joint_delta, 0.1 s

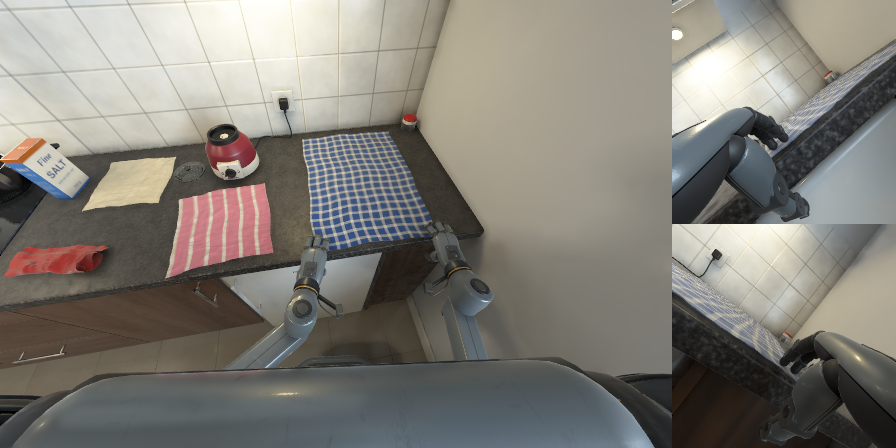R joints -26 5 5 96 -70 13 76, 486 -313 886, 61 2 -79, 79 1 62, 75, tips 17 1 124, 28 93 125, 6 93 124, -17 93 121. L joints -13 23 -49 98 -84 -37 101, 448 30 886, 61 -9 -78, -78 11 -62, 75, tips 16 -1 124, 28 -93 125, 6 -93 125, -17 -93 121. Torso joints 778. Base. Head -2 55. Camera 122 -2 1522, 57 -2 -82, -3 -100 0

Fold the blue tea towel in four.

R501503499499499498504498t500501500i500499500m500497500r500499500 L500500500499501501500499t500500500i500500500m500500500r500500500 B500500500
